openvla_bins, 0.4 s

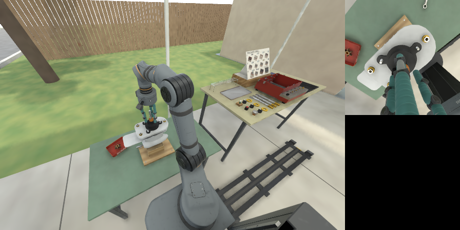R -135 23 720, -1 74 67, 89 -30 34, 50. Base. Camera 865, 0 -74 -67

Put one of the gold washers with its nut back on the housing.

118 131 123 128 128 128 99 128 128 128
